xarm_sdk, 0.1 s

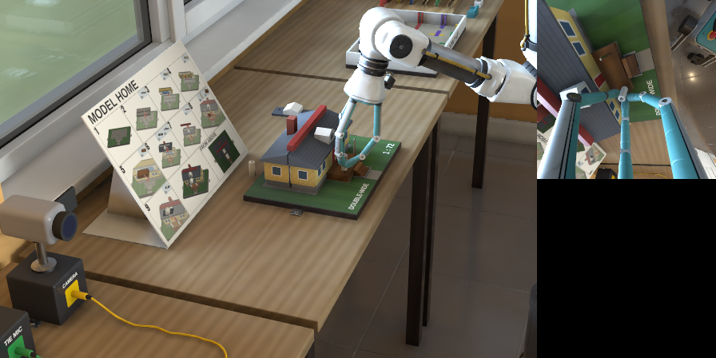R 332 -358 863, 27 -4 -96, 10 99 -1, 6, tips 0 -20 199, 3 4 200, -3 -1 199. Base. Camera 1108 1122 1750, -33 -81 -48, -92 40 -4
arm.set_servo_cartesian([331.7, -357.8, 862.6, -179.1, 15.6, 174.5])
arm.set_gripper_position(30)
arm.move_thumb(0.0, -20.0, 199.1)
arm.move_index(3.2, 4.2, 199.9)
arm.move_middle(-3.0, -1.3, 199.4)
base.move(0.0, 0.0, 0.0)

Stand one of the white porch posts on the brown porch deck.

arm.set_servo_cartesian([331.5, -357.6, 855.4, -179.1, 15.6, 174.4])
arm.set_gripper_position(27)
arm.move_thumb(0.0, -13.4, 197.2)
arm.move_index(-5.8, -3.5, 195.3)
arm.move_middle(6.8, -3.9, 195.7)
